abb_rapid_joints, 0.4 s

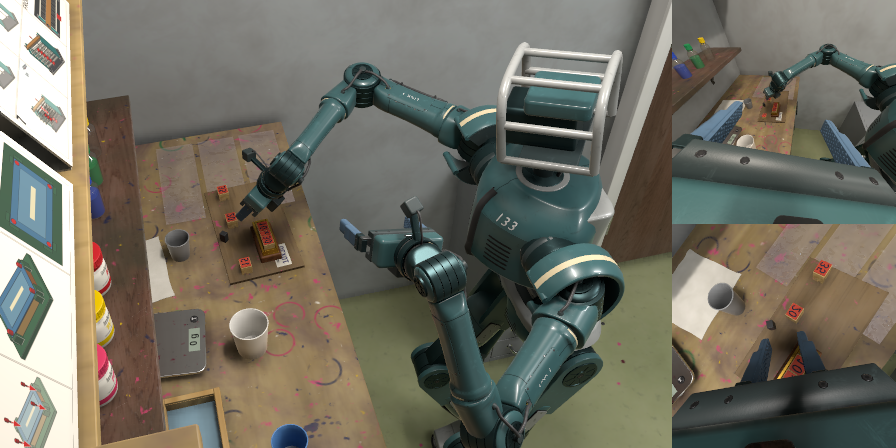R joints 100 50 -104 97 -119 81 94, 576 -328 109, 44 -36 -82, -67 -74 -4, 37. L joints 79 40 -21 105 -66 84 -23, 396 116 453, 17 -92 -36, -96 -7 -27, 110. Torso joints 411. Base. Camera 677 973 1387, -16 -68 -72, -97 25 -1
T_ROB_R: MoveAbsJ [99.7,49.8,-104.2,96.7,-119.3,81.0,93.7], vmax, fine, tool0;
T_ROB_R: g_MoveTo 36.9;
T_ROB_L: MoveAbsJ [79.5,40.4,-20.5,105.4,-65.9,84.0,-22.7], vmax, fine, tool0;
T_ROB_L: g_MoveTo 110.0;
Set_torso [411.2];
Set_base [0.0,0.0,0.0];

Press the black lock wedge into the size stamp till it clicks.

T_ROB_R: MoveAbsJ [98.2,58.3,-103.3,98.3,-119.0,62.9,66.6], vmax, fine, tool0;
